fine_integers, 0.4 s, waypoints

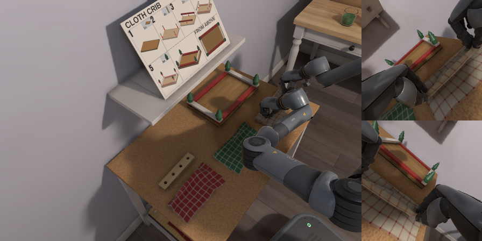R 604 -298 57, -1 0 -100, 98 20 -1, 0, tips 16 36 124, 24 50 125, 6 49 124, -14 43 57. L 558 -115 57, 0 2 -100, -99 -10 0, 0, tips 16 -35 124, 24 -51 125, 6 -49 125, -14 -43 56. Base. Camera 106 648 1058, 54 -33 -77, -61 -79 -9
60397,-29801,5704,-19812,-24282,119,0,1644,3641,12427,2373,5004,12481,560,4938,12391,-1358,4309,5657,55758,-11484,5727,-23244,20984,238,0,1635,-3509,12409,2384,-5124,12489,560,-4886,12550,-1356,-4282,5642,0,0,0

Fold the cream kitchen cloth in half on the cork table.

58657,-30239,3949,-19806,-24282,113,0,1827,5172,11919,2276,4143,12181,560,4461,12182,-1349,4318,5659,53698,-11869,3814,-23249,21001,261,0,1821,-5076,11924,2278,-4366,12187,560,-4102,12137,-1342,-4255,5662,5,0,-2
